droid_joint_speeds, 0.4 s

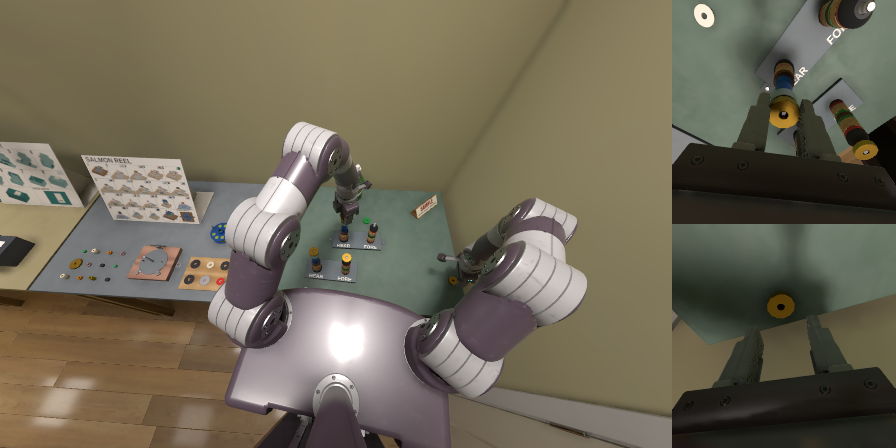R joints 30 43 51 76 -71 11 130, 366 -409 61, 1 -21 -98, 100 1 1, 49. L joints -17 41 22 87 0 29 143, 471 60 188, 1 0 -100, -81 -59 -1, 31. Torso joints 868. Base. Camera 10 10 908, 51 10 -86, 18 -98 0

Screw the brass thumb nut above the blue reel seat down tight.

[0.00, 0.00, 0.00, 0.00, 0.00, 0.00, 0.00, 0.48, 0.00, 0.00, 0.01, -0.02, 0.00, 0.02, -2.10, 0.70, 0.000, 0.000, 0.000, 0.000]
